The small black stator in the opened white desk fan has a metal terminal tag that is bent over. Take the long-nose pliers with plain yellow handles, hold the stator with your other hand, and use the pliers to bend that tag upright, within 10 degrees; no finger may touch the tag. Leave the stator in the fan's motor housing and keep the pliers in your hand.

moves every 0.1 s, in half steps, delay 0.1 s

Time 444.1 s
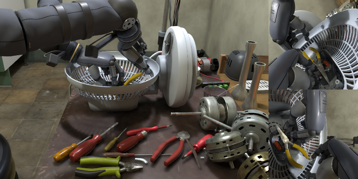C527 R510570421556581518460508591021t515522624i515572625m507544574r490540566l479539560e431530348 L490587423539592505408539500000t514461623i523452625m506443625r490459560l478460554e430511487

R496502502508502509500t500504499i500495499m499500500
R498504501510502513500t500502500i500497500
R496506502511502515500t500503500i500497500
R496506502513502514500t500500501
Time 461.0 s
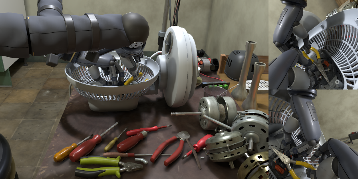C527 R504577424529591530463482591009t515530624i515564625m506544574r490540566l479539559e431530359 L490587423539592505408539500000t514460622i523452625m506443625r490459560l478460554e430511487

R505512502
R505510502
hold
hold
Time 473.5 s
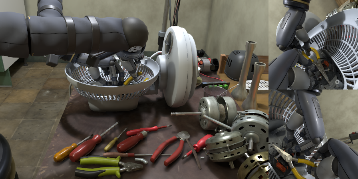C527 R505578424532590530463482591000t515536625i516558626m507545563r490543557l478542551e431530357 L490587423539592505408539500000t514460622i523452625m506443625r490459560l478460554e430511487

R500502500499502498500
hold
R501502497500502496500
R500500500
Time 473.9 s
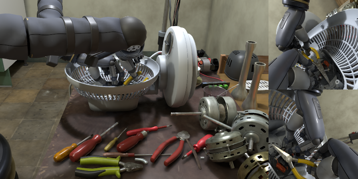C527 R505578424533589530463483591000t515536625i516558626m507545563r489543557l478542551e431531354 L490587423539592505408539500000t514460622i523452624m506443625r490459560l478460554e430511487

hold
hold
hold
R502502499501502497500
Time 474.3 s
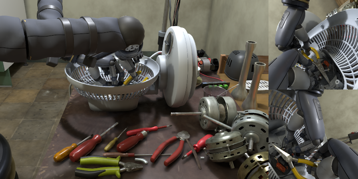C527 R505578424535589530463484592000t515536625i516558626m507545563r489543557l478542551e431531353 L490587423539592505408539500000t514460622i523452624m506443625r490459560l478460554e430511487

hold
R502500499500502496500
hold
R502500499
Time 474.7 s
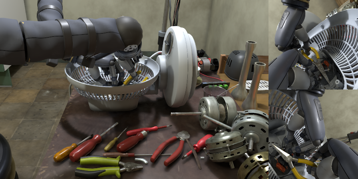C527 R504577424538588530464484592000t515536625i516558625m507545563r489543557l478542551e431532350 L490587423539592505408539500000t514460622i523452624m506443625r490459560l478460554e430511487

hold
hold
R503502501500500500500
hold
R502502499501500497500
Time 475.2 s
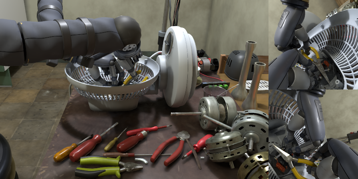C527 R504577424538588530464484592000t515536625i516557625m507545563r489543557l478542551e431532349 L490587423539592505408539500000t514460622i523452624m506443625r490459560l478460554e430511487

R502500499500502496500
R502498499500502496500t503519493r500501499
R502498499501502497500
hold
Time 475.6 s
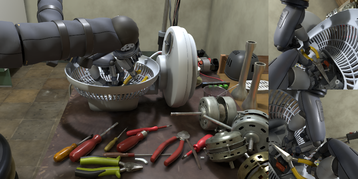C527 R504577424541586530464485592000t516536625i516557625m507545563r490543556l478542551e430533346 L490587423539592505408539500000t514460622i523452624m506443625r490459560l478460554e430511487

hold
hold
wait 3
R504502500
R505500502
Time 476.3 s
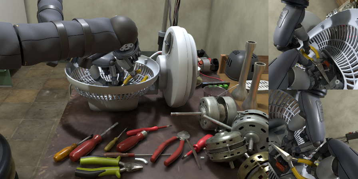C527 R504576423541586530465485592000t516536625i516557625m507545563r490543556l478542551e430533346 L490587423539592505408539500000t514460623i523452624m506443625r490459560l478460554e430511487

R505500502
hold
hold
R504502500
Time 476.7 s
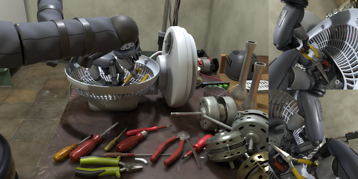C527 R505576424541586530465485592000t516536624i516557625m507545563r490543556l478542551e431533347 L490587423539592505408539500000t514460622i523452625m506443625r490459560l478460554e430511487

hold
R504500500
R504500500499500498500
R506500499
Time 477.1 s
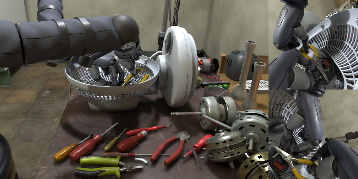C527 R505575424542586530465485592000t516537624i516557625m507545563r490543556l478542551e431532347 L490587423539592505408539500000t514460622i523452625m506443625r490459560l478460554e430511487

R506502499
hold
R503502501
hold
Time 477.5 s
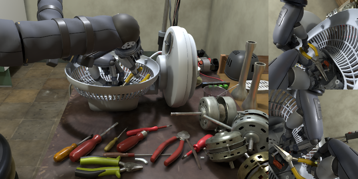C527 R506575424542586530465485592000t516537624i516557625m507545563r490543556l478542551e431532348 L490587423539592505408539500000t514460622i523452625m506443625r490459560l478460554e430511487

Rt501517494
hold
hold
R504502500
R504500500500500500500
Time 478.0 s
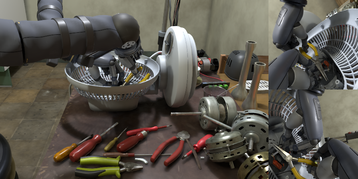C527 R506575424542586530465485592000t516538624i516557625m507545563r490543556l478542551e431532348 L490587423539592505408539500000t514460622i523452625m506443625r490459560l478460554e430511487

R504498500501500497500
hold
R503504501
hold
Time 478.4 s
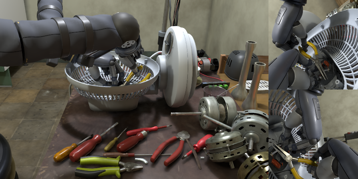C527 R506574424543585530464485592000t516538624i516557625m507545563r490543556l478542551e431532347 L490587423539592505408539500000t514460622i523452625m506443625r490459560l478460554e430511487

hold
hold
hold
hold
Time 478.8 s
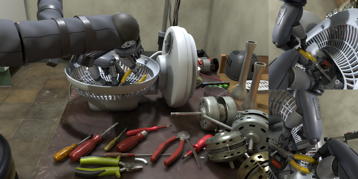C527 R506575424543585530464485592000t516542623i517552624m507545563r490543556l478542551e431532347 L490587423539592505408539500000t514460622i523452625m506443625r490459560l478460554e430511487

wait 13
R502504499t501509497i502491497
R500504500502500504500t500503499i500497499
R497504499501502506500t500499500i500501500
R497504499501502506500i500500499
